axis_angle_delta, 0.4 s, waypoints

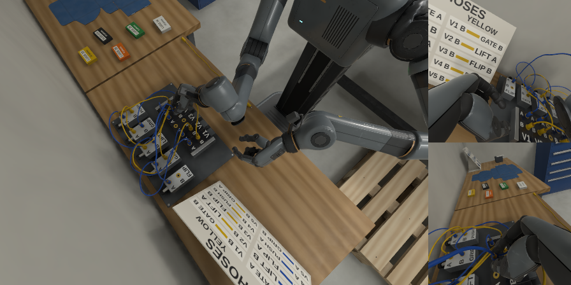R 645 -124 167, 67 -16 -73, -43 -88 -20, 0, tips 15 35 123, 24 56 125, 6 45 64, -14 43 56. L 560 117 166, 25 -83 -50, -88 -41 23, 11, tips 17 -27 124, 25 -65 125, 6 -44 75, -13 -40 67. Base. Camera 729 240 754, -18 -29 -94, -78 62 -5

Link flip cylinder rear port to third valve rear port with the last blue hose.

right position: -0.5 0.1 -6.3; rotation: -0.06 0.01 -1.00 1.8; thumb: 0.3 1.6 -0.5; index: -0.2 -1.7 -0.8; middle: 0.0 0.0 -0.1; ring: 0.0 0.0 0.0
left position: -1.3 1.1 -0.5; rotation: -0.26 -0.38 -0.89 4.9; thumb: 0.0 0.0 0.0; index: 0.0 0.0 0.0; middle: 0.0 0.0 -0.1; ring: 0.0 0.0 0.0
